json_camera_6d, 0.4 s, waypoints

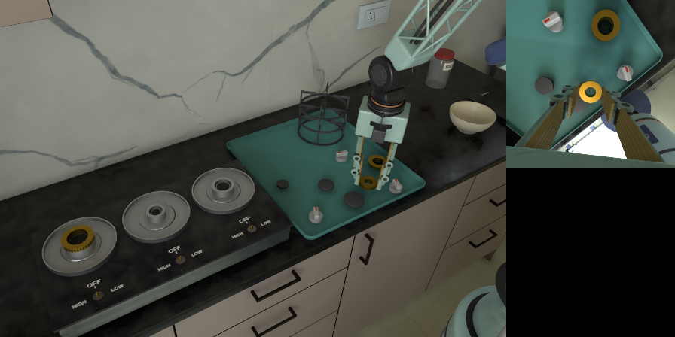R 333 26 1228, 1 76 65, 94 22 -27, 49. Camera 1737, -1 -76 -65
{"arm": {"position": [0.333, 0.026, 1.228], "rotation": [0.348, -0.614, 0.708, 0.938, 0.219, -0.270], "gripper": 0.049}}

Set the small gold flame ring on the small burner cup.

{"arm": {"position": [0.179, 0.021, 1.166], "rotation": [0.345, -0.612, 0.711, 0.938, 0.219, -0.268], "gripper": 0.039}}
